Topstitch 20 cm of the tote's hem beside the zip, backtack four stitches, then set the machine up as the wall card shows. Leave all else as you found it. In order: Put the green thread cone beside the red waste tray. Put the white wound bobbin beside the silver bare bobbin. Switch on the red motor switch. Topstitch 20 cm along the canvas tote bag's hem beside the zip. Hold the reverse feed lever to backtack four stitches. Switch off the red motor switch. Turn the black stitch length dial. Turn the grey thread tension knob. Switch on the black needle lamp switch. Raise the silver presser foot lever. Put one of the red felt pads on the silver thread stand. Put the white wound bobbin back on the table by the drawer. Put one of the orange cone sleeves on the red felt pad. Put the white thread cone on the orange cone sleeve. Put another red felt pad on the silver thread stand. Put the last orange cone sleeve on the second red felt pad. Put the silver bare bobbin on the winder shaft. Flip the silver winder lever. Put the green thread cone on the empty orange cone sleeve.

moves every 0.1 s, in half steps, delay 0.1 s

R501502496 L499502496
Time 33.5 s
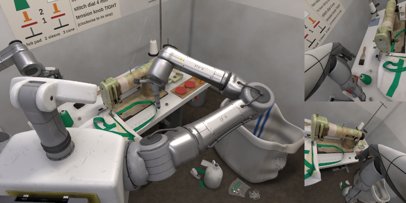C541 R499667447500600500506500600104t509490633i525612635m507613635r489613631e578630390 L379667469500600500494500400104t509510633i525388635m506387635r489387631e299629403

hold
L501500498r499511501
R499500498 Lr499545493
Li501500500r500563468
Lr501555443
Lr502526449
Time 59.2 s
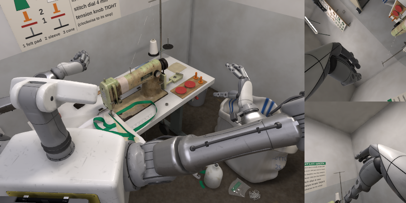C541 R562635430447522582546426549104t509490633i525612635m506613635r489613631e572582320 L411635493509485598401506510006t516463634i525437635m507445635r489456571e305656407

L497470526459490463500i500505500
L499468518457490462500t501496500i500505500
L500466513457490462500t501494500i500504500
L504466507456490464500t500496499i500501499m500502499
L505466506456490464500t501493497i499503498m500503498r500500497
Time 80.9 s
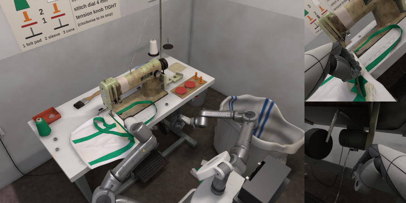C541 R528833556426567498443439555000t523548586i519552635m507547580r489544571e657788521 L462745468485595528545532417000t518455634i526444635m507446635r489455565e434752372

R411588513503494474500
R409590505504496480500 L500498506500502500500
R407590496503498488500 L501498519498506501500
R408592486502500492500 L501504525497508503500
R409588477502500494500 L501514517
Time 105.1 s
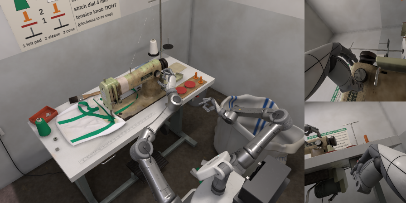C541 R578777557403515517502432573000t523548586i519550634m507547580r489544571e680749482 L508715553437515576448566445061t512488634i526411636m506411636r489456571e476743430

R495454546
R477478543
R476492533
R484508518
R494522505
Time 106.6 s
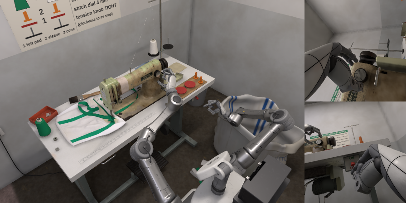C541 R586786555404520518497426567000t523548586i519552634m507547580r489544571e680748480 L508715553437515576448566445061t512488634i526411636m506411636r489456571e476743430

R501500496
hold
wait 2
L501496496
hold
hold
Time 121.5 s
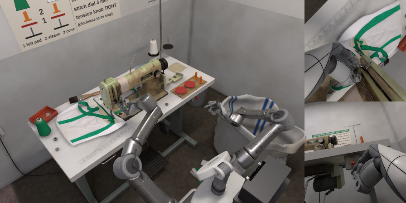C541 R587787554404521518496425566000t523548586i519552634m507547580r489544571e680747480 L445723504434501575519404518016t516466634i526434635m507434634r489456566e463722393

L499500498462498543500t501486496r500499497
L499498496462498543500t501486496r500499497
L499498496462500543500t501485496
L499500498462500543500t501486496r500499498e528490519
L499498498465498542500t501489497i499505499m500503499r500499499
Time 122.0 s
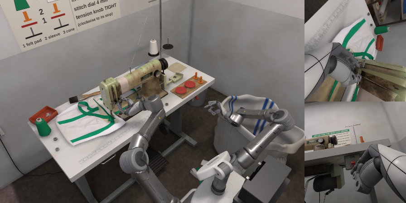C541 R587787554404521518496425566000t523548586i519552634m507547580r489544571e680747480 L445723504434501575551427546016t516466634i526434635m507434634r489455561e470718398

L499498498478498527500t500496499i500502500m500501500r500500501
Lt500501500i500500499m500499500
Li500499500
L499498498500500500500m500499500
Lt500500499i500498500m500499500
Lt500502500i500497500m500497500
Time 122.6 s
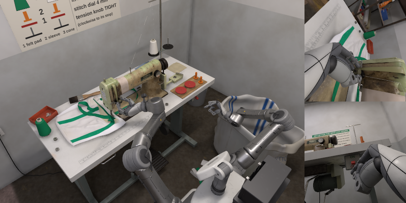C541 R587787554404521517496425566000t523548586i519552634m507547580r489544571e680747480 L445723504433501575563447557020t515468634i526432636m507433635r489455562e474717400

Lt499506500i500493500m500492500r500501503
Lt499506500m500493500r500501506
Lt499504500r500501506
Lt500501500m500499501r500501505
Lt500499500r500500504
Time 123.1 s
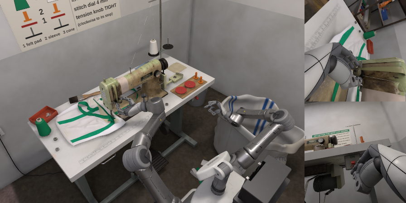C541 R587787554404521517496425566000t523548586i519552634m507547580r489544571e680747480 L445723504433501574563447557033t514474634i526426635m507425635r489456568e474717400

L504498493
L515498477
L529498458
L536498450
L532500453
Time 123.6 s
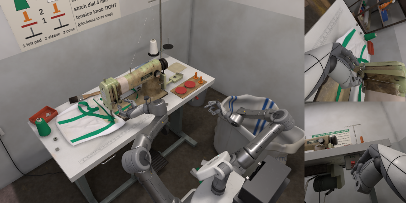C541 R587787554404521517496425566000t523548586i519552634m507547580r489544571e680747480 L449723498433500575563447557032t515474634i526425635m507425636r489456571e473715396

L519500472
L507500490
L501500498
hold
hold
hold
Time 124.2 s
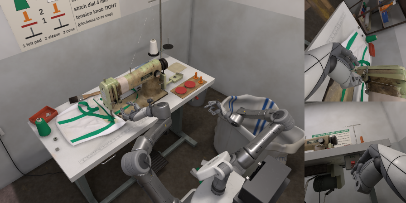C541 R587787554404521517496425566000t523548586i519552634m507547580r489544571e680747480 L453723494433501575563447557032t515474634i526425635m507425636r489456571e473714392

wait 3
R501496498
R501490498e499494504 L501492498e504490501
R501482498e499486504 L501482498e504480501
R501472498e499476504 L499472496e502472501
R499466498e499470504 L499468498e499468502
R499458498e499464504 L501460498e501462502
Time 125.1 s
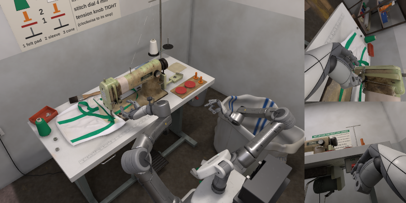C541 R587783554404521517496425566000t523548586i519552634m507547580r489544571e680744480 L453719494433501575563447557032t515473634i526425635m507425636r489456571e474710392

R501452498e500460500 L501452498e501458502
R501444498e501456498 L499444496e502456501
R501446498e500456500 L499448496e501456502
R501452498e499456502 L501452498e501458502
R500456500e499460504 L501456498e501460504
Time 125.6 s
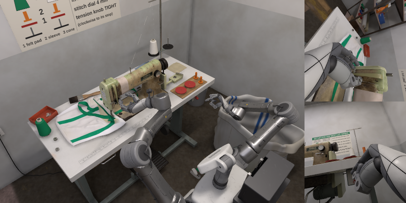C541 R587769554404521517496425566000t523548586i519552634m507547580r489544571e680732479 L453706494433501575563447557032t515473634i526425635m507425636r489456571e474698392

R501456498e499460504 L499456498e499460502
R499454498e499460502 L499456496e499458502
R499456498e499460504 L499458496e499458502
R501456498e499460504 L501458498e501458502
R501454498e499460502 L501456498e501460504
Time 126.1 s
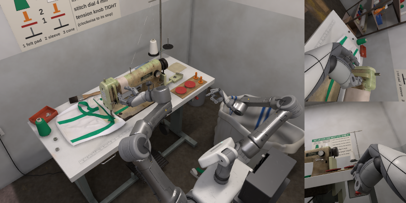C541 R587758554404521517496425566000t523548586i519552634m507547580r489544571e680720479 L453695494433501575563447557032t515473634i526425635m507425636r489456571e474687392

R501456498e499462502 L501456496e501460502
R501458498e501464504 L499460496e499462502
R501460498e501462504 L499460498e499460504
R499456498e499460504 L499458498e501458504
R499458498e499460504 L501458498e501458504
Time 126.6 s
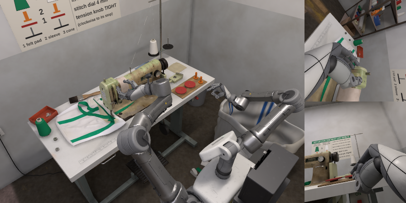C541 R587747554404521517496425566000t523548586i519552634m507547580r489544571e680709479 L453683494433501575563447557032t515474634i526425635m507425636r489456571e474676392

R501456496e499460504 L501456496e501460504
R501454498e499460502 L501454498e501460502
R499456498e499462502 L499458496e501460502
R499458498e501462504 L499460496e499462502
R501458498e501462504 L499458498e499460504
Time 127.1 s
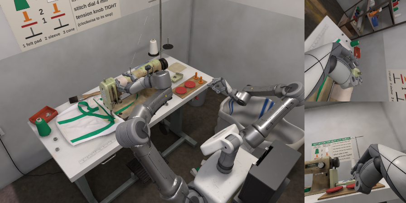C541 R587735554404521517496425566000t523548586i519552634m507547580r489544571e680698479 L453672494433501575563447557032t515473634i526425635m507425636r489456571e474664392

R501454498e499460502 L501454498e501458504
R501456496e499460504 L501458496e501460504
R501458496e499462504 L501458496e499460502
R499456498e499462504 L499456498e501460502
R499456498e499462504 L499458498e501460502
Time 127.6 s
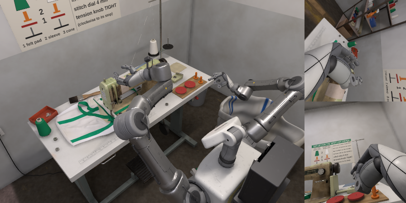C541 R587724554404521517496425566000t523548586i519552634m507547580r489544571e680686479 L453661494433501575563447557032t515474634i526425635m507425636r489456571e474653392

R501456498e499462504 L499458496e499460504
R501460498e500462506 L501460496e499460504
R501466498e499466510 L501466496e499460504
R501474498e499472510 L501476498e499468504
R499484496e500484506 L499484498e499482504
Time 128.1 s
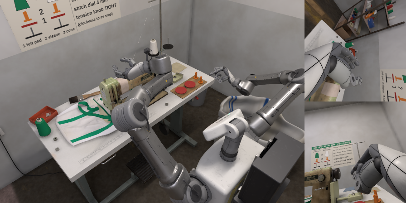C541 R587715554404521517496425566000t523548586i519552634m507547580r489544571e680676479 L453651494433501575563447557032t515474634i526425635m507425636r489456571e474642392

R499492496
hold
hold
hold
R501494498 L501494496
R499488498e499496504 L501490496e501494502
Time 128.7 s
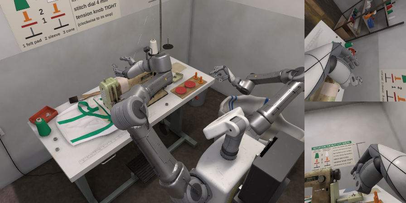C541 R587713554404521517496425566000t523548586i519552634m507547580r489544571e680673480 L453650494433501575563447557032t515474634i526425635m507425636r489456571e474639392

R499482498e499486504 L499482496e499486504
R501474498e499478504 L499474496e499476504
R501466498e501470504 L499468496e501468504
R501458496e499464504 L501460496e501462504
R499452496e499458502 L501452496e501458504
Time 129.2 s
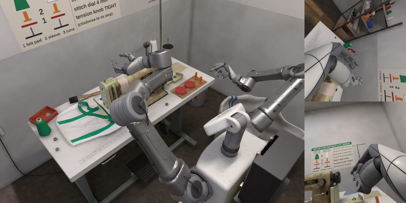C541 R587708555404521517496425566000t523548586i519552634m507547580r489544571e680668480 L453644494433501574563447557032t515474634i526425635m507425636r489456571e474634392

R499446498e501456498 L499446498e503456503
R501444498e501456498 L499446498e503458503
R501452496e500458500 L501452496e501460502
R501456496e499460504 L501456496e501460502
R499456498e499462504 L499458496e501460502
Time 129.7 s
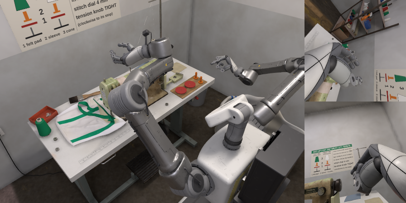C541 R587694554404521517496425566000t523548586i519552634m507547580r489544571e680656479 L453630494433501575563447557032t515474634i526425635m507425636r489456571e474622392

R499458498e501464504 L499460496e499462504
R501458498e501462504 L499458496e499460504
R501454498e499460504 L499456498e501458504
R501456496e499460504 L499456496e501458504
R499456496e499460504 L501456496e501460504
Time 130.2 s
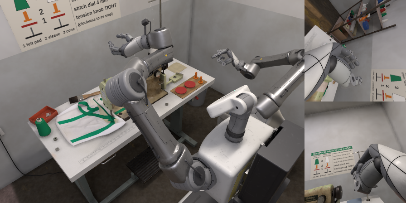C541 R587683555404521517496425566000t523548586i519552634m507547580r489544571e680645479 L453620494433501575563447557032t515474634i526425635m507425636r489456571e474611392

R499456496e499462504 L501456496e501460504
R501454498e499460502 L499456496e501460504
R501456498e499462504 L499458496e501460504
R499458496e500462506 L499460496e501460504
R499456496e501462504 L501456498e501458504
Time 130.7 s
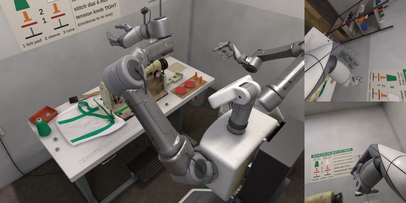C541 R587671555404521517496425566000t523548586i519552634m507547580r489544571e680633479 L453608494433501574563447557032t515473634i526425635m507425636r489456571e474600392

R501454498e499460504 L501454496e501458504
R501454498e499460504 L499454496e501460502
R499458496e499462504 L499458496e501460504
R499456496e499462504 L499458496e501460504
R501456496e499462504 L499458496e501460504
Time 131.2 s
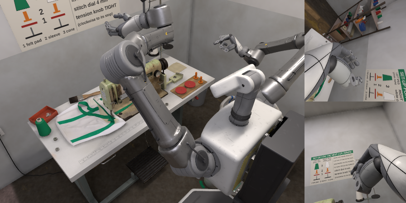C541 R587660554404521517496425566000t523548586i519552634m507547580r489544571e680622479 L453596494433501575563447557032t515474634i526425635m507425636r489456571e474588392

R501458498e501462504 L499458496e501460504
R499456498e499462504 L501456496e501460504
R499456496e499462504 L501456496e501460504
R501458496e499462504 L499460496e501460504
R501456496e499462504 L499458496e501460504
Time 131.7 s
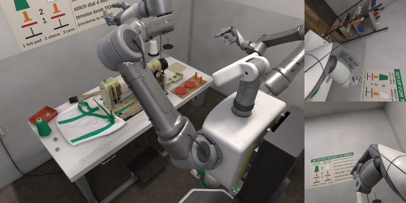C541 R587648554404521517496425566000t523548586i519552634m507547580r489544571e680611479 L453585494433501575563447557032t515474634i526425635m507425636r489456571e474577392

R499458496e500464506 L499460496e501462504
R499464496e500466508 L501466496e498462506
R499472498e499472512 L499474496e498466506
R501482498e500482508 L499482496e499480504
hold
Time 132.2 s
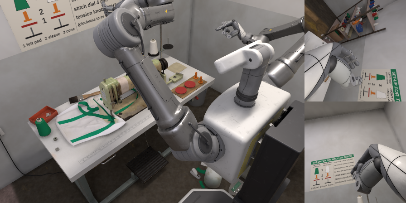C541 R587640554404521518496425566000t523548586i519552634m507547580r489544571e680600479 L453577494433501574563447557032t515474634i526425635m507425636r489456571e474566392

hold
hold
R499494496 B504499501
L501496496 B513498502
B523498504
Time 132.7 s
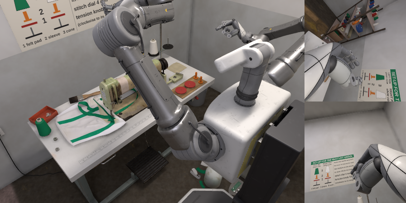C541 R587639555404521517496425566000t523548586i519552634m507547580r489544571e679600480 L452575494433500574563447557032t515473634i526425635m507425636r489456571e473566392

B533497505
B541495506
B548494508
B553494509
B555494509
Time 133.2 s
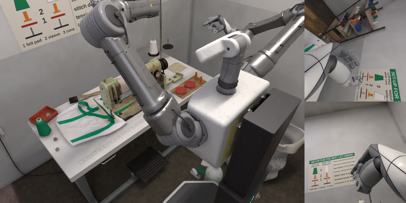C541 R572639571403521515494425566000t523548586i519552634m507547580r489544571e666600498 L439576507432501573562447558032t515474634i526425635m507425636r489456571e462566406

B555494509
B554494509
B550495508
B544495507
B536496506
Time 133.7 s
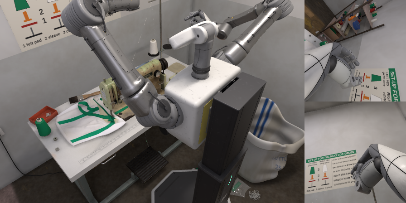C541 R548639594403521512492425566000t523548586i519552634m507547580r489544571e645599524 L417576526429501571560447560032t515474634i526425635m507425636r489456571e444565425

B527497504
B516498503
hold
hold
L502496492
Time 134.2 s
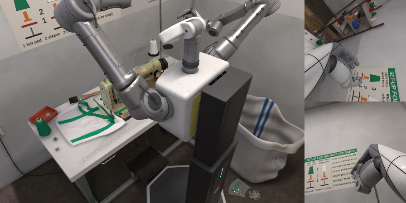C541 R538639603403521511491425566000t523548586i519552634m507547580r489544571e636599534 L408576534428501570559447561032t515474634i526425635m507425636r489456571e437565433

hold
hold
hold
hold
hold
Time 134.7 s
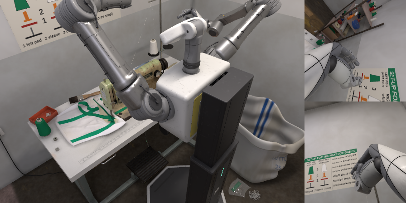C541 R538639604403521511491425566000t523548586i519552634m507547580r489544571e636600535 L408576534428501570559447561032t515474634i526425635m507425636r489456571e436566433

hold
hold
R463508464512482495500 L472536502522498483500t500498500i500502500m500503500
R425518428522464490500 L448572508543496467500t501496500i500505500m500506500
R406522414527458487500 L433590507552494459500t501496500i500505500
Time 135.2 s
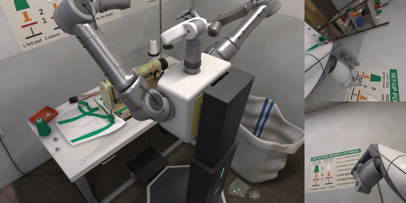C541 R533641598403523503484422560000t523548586i519552635m507547580r489544571e636600536 L405581534427499569554436556030t515473634i526426635m507427636r489456571e434567433

R407522412529458488500 L434588504552494459500t501496500i500505500m500506500
R411522413533458487500 L446586501552492459500t501496500i500505500m500506500e441552487
R412524418535460487500 L456586500548488456500i500505500m500506500
R404524428537466488500 L463590498545486453500t500497501i500505500m500506500
R392520441539474488500 L463594498543486452500t501497501i500506500m500506500
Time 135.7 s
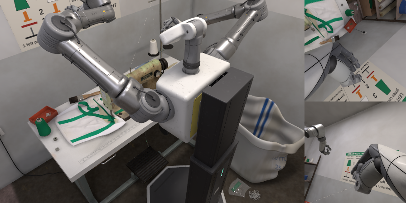C541 R508648575410537477458413525000t523548586i519552635m507547580r489544571e632612550 L390605536420498560517404520015t516467634i526435636m507436636r489456571e417581430

R381512457536484492500 L464594494541484452500t501496500i500506500m500506500
R375502470529496494500 L469594491539482451500t501494500i500506500m500506500e457556477
R375492480521506494500 L480592490536482448500t501494500i500506500
R376486489512514493500 L488588490534480447500t501495500
R375484493501522490500 L491588489532478447500t501494500
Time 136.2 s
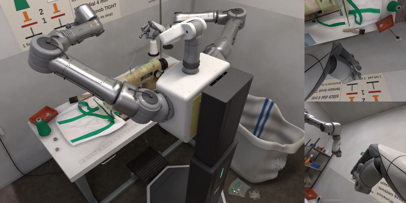C541 R479651568415548480451413499000t523548586i519552635m507547580r489544571e616632570 L382629535414514549476404486001t517461635i526442636m507444636r489456571e405597424

R373488492492526485500 L493590490532478447500t500497499i499502499m500501499
R375500486485532479500e369562549 L497586489528476446500t501493498i499504499m500503498r500500499
R379510479479536471500e359568540 L501582488526474445500t501489496i498506498m500506497r500500497
R400522471475534465500e359550527 L507578490525474445500t501490497m500505498
R423532463476530462500 L512576489525474445500t500497499i499502499m500501500r500500497
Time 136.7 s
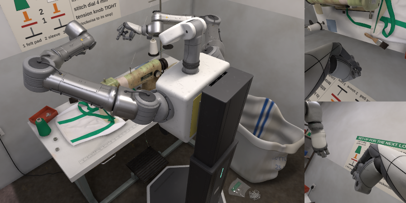C541 R442653565424564495437426524000t523548586i519552635m507547580r489544571e584645584 L381657532420548536440438449000t518455634i525446636m507447635r489456569e396612418

R446540455479528456500 L515572490523474444500t500497499i500502499r500500497
R463546448482528453500 L515566490521474444500t500497499r500500497e485548479
R481548444483526451500 L517562492519474443500r500499498
R496548443486524450500 L518560495517472442500
R512546443492522450500 L520558497517472442500
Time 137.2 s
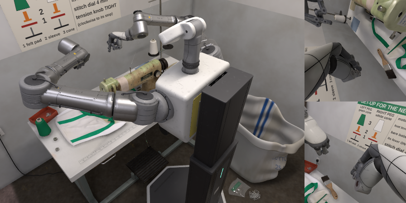C541 R432665555450587495424459550000t523548586i519552635m507547580r489544571e553645585 L385675530442576531435479427000t518456634i526445636m507447635r489456565e392625411

R523544442497520447500 L520554497517472442500t500497499
R533542445497518445500 L517548499515474442500
R536542450499518448500 L516544501513474441500
R530552467499514460500 L514542502513474441500e496548491
R521564485499508475500 L510542503515476442500e498550487
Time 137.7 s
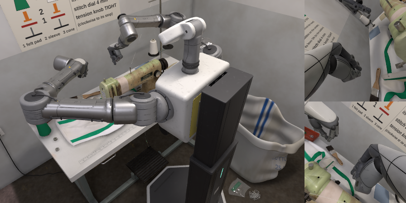C541 R440679539497600495425501567000t523548586i519552635m507547580r489544571e531637579 L392691530486594532461525411000t517456634i526445635m507447635r489455565e389639405

R512570501 L506538502516478440500
R505566510 L499534496517482441500
R504542507 L486526475523494444500
L474516453533506451500
R502498499 L472512431543512469500
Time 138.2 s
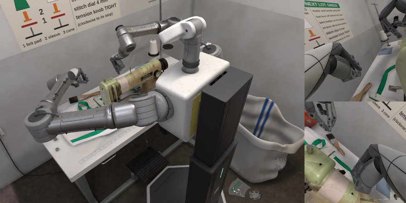C541 R442694540505600495427507568000t523548586i519552635m507547580r489544571e528643578 L391700528530582548494552415000t517456634i526445635m507447635r489455565e390657399

R502498499 L476522424544512486500
L500550452529508494500
L524580488
L536592506e525562516
L538592507e523554515
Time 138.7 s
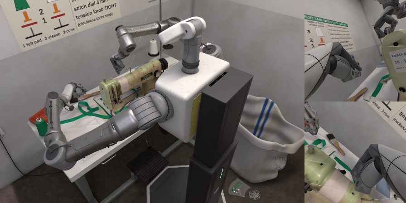C541 R442694540505600495427507568000t523548586i519552635m507547580r489544571e529643578 L391713517542564564496572431000t517456634i526445635m507447635r489455565e401691389

L534590504e527554516
L532584503e528550517
L522552502
L510516501
hold
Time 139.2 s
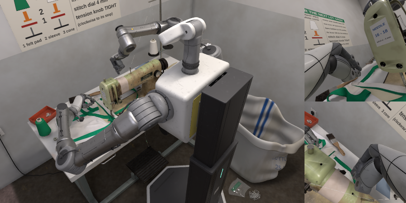C541 R442694540505600495427507568000t523548586i519552635m507547580r489544571e528644578 L398733518542564564496572431000t517456634i526445635m507447635r489455565e407704391

hold
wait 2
R504498501 L504496501
hold
L504496501
hold
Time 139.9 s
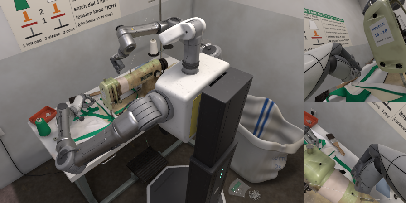C541 R442694540505600495427507568000t523548586i519552635m507547580r489544571e529644578 L398733518542564564496572431000t517456634i526445635m507447635r489455565e407704391

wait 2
R502514501 L516510515
R502530499 L530522532
R502536501 L535522535
R500534500500500500500 L533514530
R496520493 L530506525
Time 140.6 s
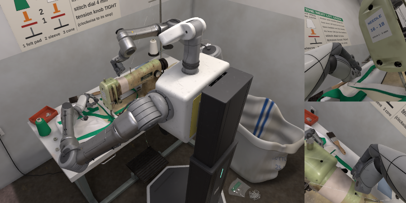C541 R442700540505600495427507568000t523548586i519552635m507547580r489544571e529647578 L403736524543564564496572431000t517456634i526445635m507447635r489455565e409707395

R491504487 L525498522e498498520
R489498486 L512484516
R489498488i500499500 L499470510
R489498488 L498466508
R493496490 L498462508
